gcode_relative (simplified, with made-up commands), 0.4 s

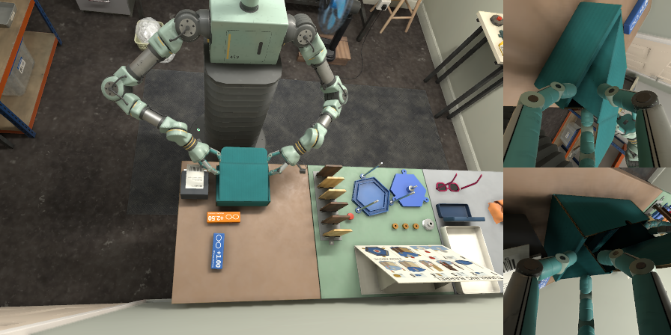R 457 -120 110, 45 67 -60, 8 64 77, 33, tips 0 -24 147, 21 12 147, -23 11 147. L 473 121 108, 35 -72 -60, 81 -9 58, 33, tips 0 24 147, 21 -13 147, -22 -13 147. Base. Camera 933 -185 1304, -36 17 -92, 9 99 14

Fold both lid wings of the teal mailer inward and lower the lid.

T1 G91 G1 X-0.3 Y0.0 Z0.1 A-0.1 B0.0 C0.2 S30.8
T1 M100 (thumb) 0.0 -3.1 0.0
T1 M100 (index) 1.1 1.9 0.4
T1 M100 (middle) -0.4 2.6 -0.3
T2 G91 G1 X-0.5 Y0.1 Z0.9 A0.0 B0.0 C0.0 S34.9
T2 M100 (thumb) 0.0 4.7 1.0
T2 M100 (index) 3.1 -1.4 -0.1
T2 M100 (middle) -1.3 -1.3 -0.2
